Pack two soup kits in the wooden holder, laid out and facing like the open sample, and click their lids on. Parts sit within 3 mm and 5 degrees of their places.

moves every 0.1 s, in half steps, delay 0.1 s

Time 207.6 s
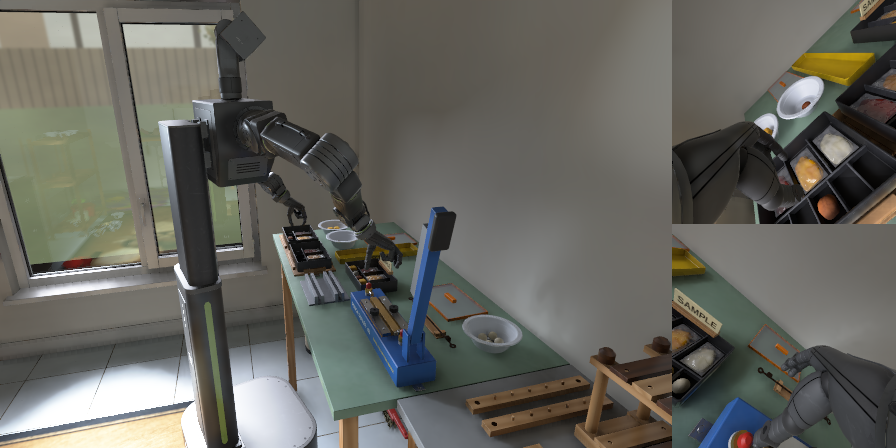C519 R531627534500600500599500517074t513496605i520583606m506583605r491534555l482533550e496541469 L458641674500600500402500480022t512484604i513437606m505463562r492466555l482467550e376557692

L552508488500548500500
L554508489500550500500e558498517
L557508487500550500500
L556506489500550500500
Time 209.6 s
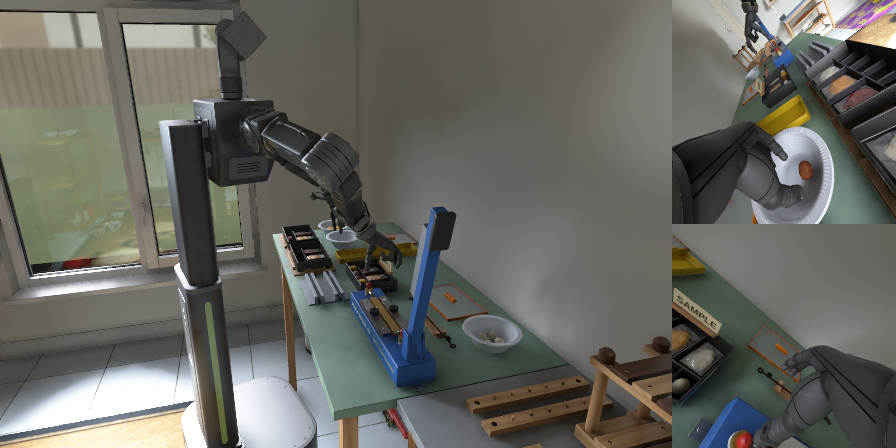C519 R531628534500600500599500517074t513496605i520583606m506583605r491534555l482533550e496541469 L499646666500600499452500588022t512484604i513437606m505463562r492466555l482467550e427565689

hold
hold
L498502499
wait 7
L497502503
hold
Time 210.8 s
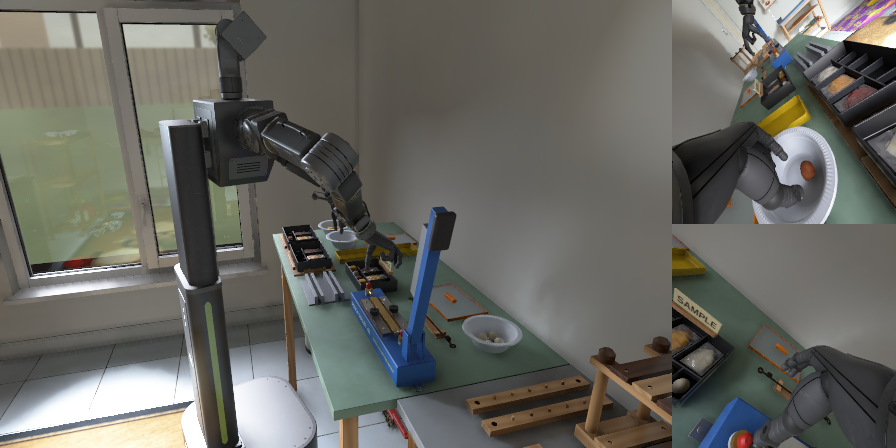C519 R531627534500600500599500517074t513496605i520583606m506583605r491534555l482533550e496541469 L500646666500600500454500589022t512484604i513437606m505463562r492466555l482467550e429565688

hold
hold
hold
L499514491501498498500
L499528483
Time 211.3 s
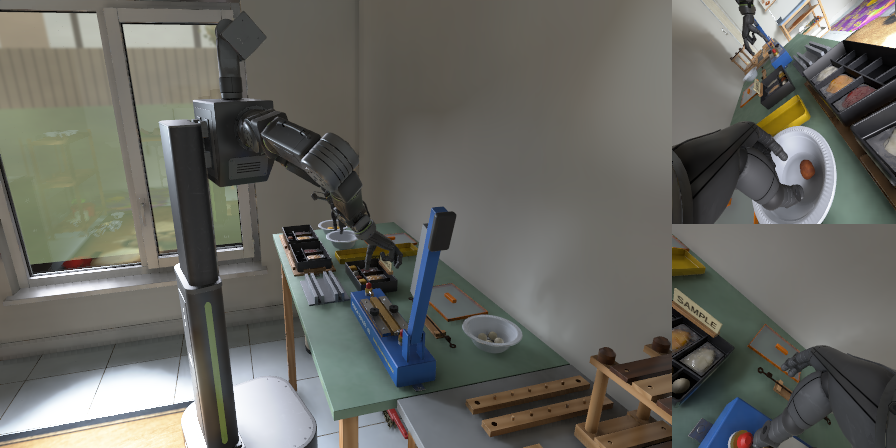C519 R531627534500600500599500517074t513496605i520583606m506583605r491534555l482533550e496541469 L500646666500600500454500589022t512484604i513437606m505463562r492466555l482467550e429565688

L499548477501496498500
L499558478
L497558484
L499548491
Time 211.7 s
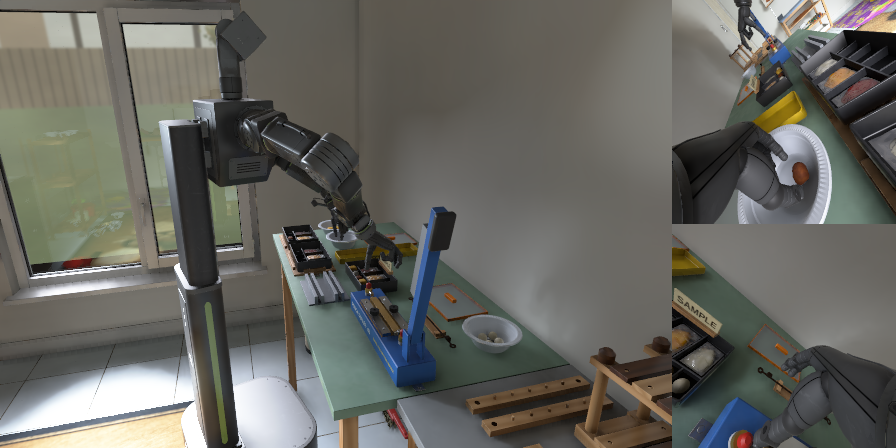C519 R531627534500600500599500517074t513496605i520583606m506583605r491534555l482533550e496541469 L500653663500600500452500588022t512484604i513437606m505463562r492466555l482467550e429569685

L499530497
L498516499
hold
hold
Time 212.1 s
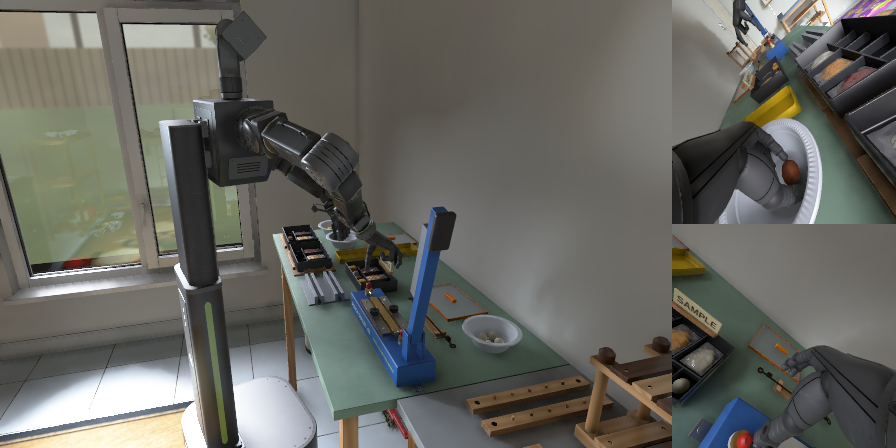C519 R531627534500600500599500517074t513496605i520583606m506583605r491534555l482533550e496541469 L500658662500600500452500588022t512484604i513437606m505463562r492466555l482467550e431573682

hold
Lt500495500i500506500
hold
Lt500495500i500506500
Lt500496500i500506500
Lt500496500
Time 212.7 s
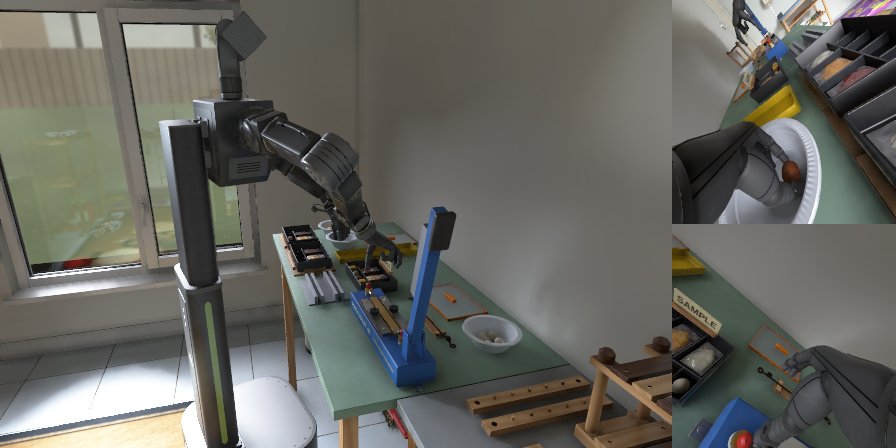C519 R531627534500600500599500517074t513496605i520583606m506583605r491534555l482533550e496541469 L500658662500600500452500588015t513480604i513442606m505463562r492466555l482467550e431573682

Lt500499500i500503499
Lt501497499i501505498m500500499r500500499l500500499
Lm500500498r500500498l500500498
Lt500494499i500506499m500500497
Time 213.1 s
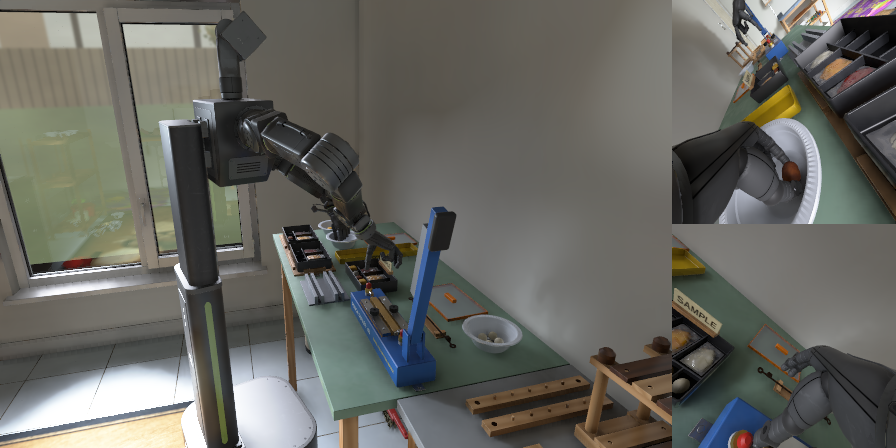C519 R531627534500600500599500517074t513496605i520583606m506583605r491534555l482533550e496541469 L500658662500600500452500588013t512480605i513445605m505463562r492466555l482467550e431573682

Lr500500498l500500498
hold
hold
hold
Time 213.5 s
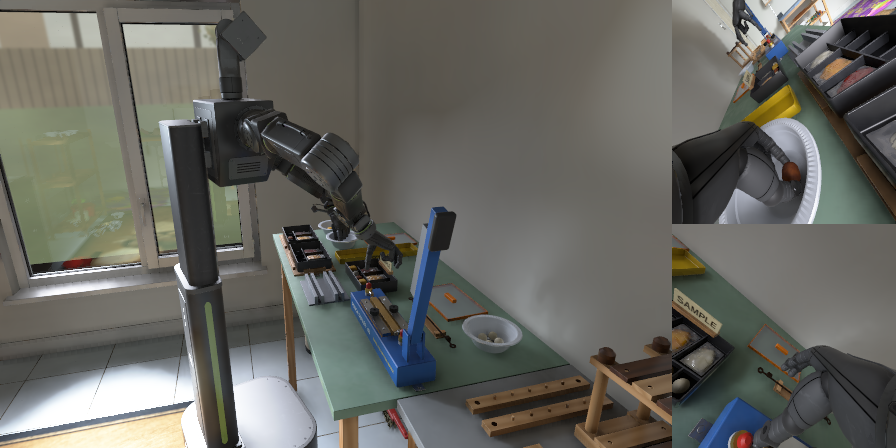C519 R531627534500600500599500517074t513496605i520583606m506583605r491534555l482533550e496541469 L500658662500600500452500588013t512480605i512445606m505463559r492466553l482467548e431573682

L497488501
L497472501
L496448501e487458534
L488430498
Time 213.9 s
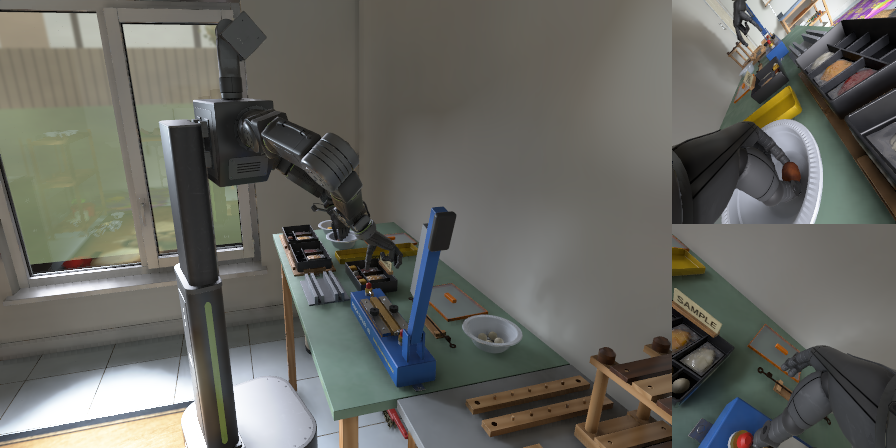C519 R531628534500600500599500517074t513496605i520583606m506583605r491534555l482533550e496541469 L500656663500600500452500588013t512479605i512445606m505463559r492466552l482467547e430572683

L466416495500498500500
L441414489
L410428485
L391448480
